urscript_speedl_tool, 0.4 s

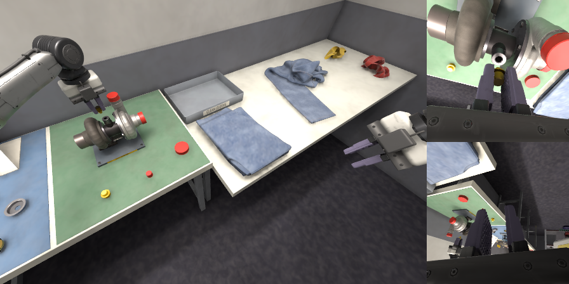R 316 315 206, -45 89 11, 26 25 -93, 21. L -384 373 439, 0 100 0, 74 0 68, 14. Base. Head 0 52. Camera 596, 0 79 62, 100 0 0

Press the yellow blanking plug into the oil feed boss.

speedl(in_tool([0.000, 0.000, 0.000, 0.00, 0.00, 0.00]), a=5) # right
rq_move(198) # right
speedl(in_tool([-0.002, 0.002, 0.011, 0.00, -0.03, 0.00]), a=5) # left
rq_move(254) # left
set_base([0.000, 0.000, 0.000])
set_head([0.00, 0.00])
